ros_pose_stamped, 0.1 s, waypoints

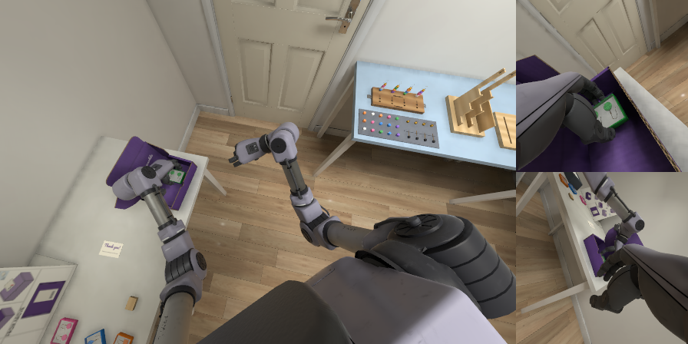R 463 -107 943, 36 20 -91, 7 97 24, 38, tips 16 20 124, 23 73 125, 5 73 125, -11 40 66, -27 38 59. L 590 172 847, 0 0 -100, -69 72 0, 51, tips 14 -13 124, 23 -79 126, 5 -79 125, -12 -43 55, -28 -40 51. Base. Camera 205 -27 1583, 27 -16 -95, -52 -86 0
right_pose: {position: {x: 0.4630, y: -0.1068, z: 0.9428}, orientation: {x: 0.055, y: 0.976, z: 0.113, w: 0.176}}
right_gripper: {position: 0.0377}
right_thumb: {thumb_x: 0.0155, thumb_y: 0.0204, thumb_z: 0.1244}
right_index: {index_x: 0.0228, index_y: 0.0731, index_z: 0.1252}
right_middle: {middle_x: 0.0050, middle_y: 0.0731, middle_z: 0.1253}
right_ring: {ring_x: -0.0113, ring_y: 0.0401, ring_z: 0.0660}
right_little: {little_x: -0.0271, little_y: 0.0377, little_z: 0.0591}
left_pose: {position: {x: 0.5903, y: 0.1718, z: 0.8474}, orientation: {x: 0.372, y: -0.928, z: 0.001, w: 0.001}}
left_gripper: {position: 0.0508}
left_thumb: {thumb_x: 0.0142, thumb_y: -0.0128, thumb_z: 0.1243}
left_index: {index_x: 0.0234, index_y: -0.0787, index_z: 0.1257}
left_middle: {middle_x: 0.0050, middle_y: -0.0785, middle_z: 0.1255}
left_ring: {ring_x: -0.0118, ring_y: -0.0432, ring_z: 0.0555}
left_little: {little_x: -0.0278, little_y: -0.0404, little_z: 0.0511}
base: {forward: 0.0000, left: 0.0000, turn_left: 0.000}

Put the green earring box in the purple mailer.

right_pose: {position: {x: 0.4632, y: -0.1061, z: 0.9424}, orientation: {x: 0.055, y: 0.976, z: 0.113, w: 0.176}}
right_gripper: {position: 0.0386}
right_thumb: {thumb_x: 0.0154, thumb_y: 0.0206, thumb_z: 0.1243}
right_index: {index_x: 0.0224, index_y: 0.0729, index_z: 0.1252}
right_ring: {ring_x: -0.0115, ring_y: 0.0400, ring_z: 0.0652}
right_little: {little_x: -0.0273, little_y: 0.0376, little_z: 0.0592}
left_pose: {position: {x: 0.5895, y: 0.1723, z: 0.8294}, orientation: {x: 0.365, y: -0.931, z: -0.003, w: -0.001}}
left_gripper: {position: 0.0367}
left_thumb: {thumb_x: 0.0159, thumb_y: -0.0258, thumb_z: 0.1232}
left_index: {index_x: 0.0225, index_y: -0.0727, index_z: 0.1252}
left_middle: {middle_x: 0.0050, middle_y: -0.0712, middle_z: 0.1241}
left_ring: {ring_x: -0.0116, ring_y: -0.0423, ring_z: 0.0563}
left_little: {little_x: -0.0274, little_y: -0.0396, little_z: 0.0511}
base: {forward: 0.0002, left: -0.0001, turn_left: 0.000}
